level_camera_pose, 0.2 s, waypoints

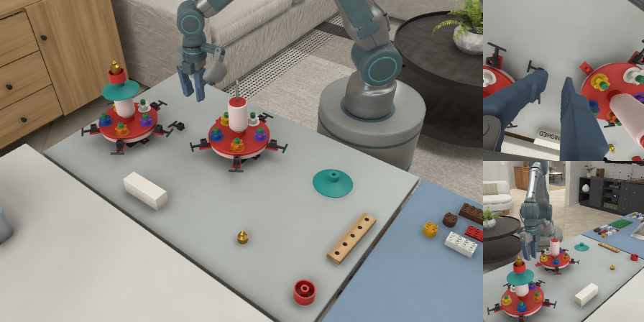R -152 757 1142, 0 100 0, 85 0 -52, 28. Base. Camera 1640, -2 67 74, 100 3 0
R462689535500600500585500448028 B500500500

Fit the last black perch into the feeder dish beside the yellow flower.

R457695538500600500599500490028
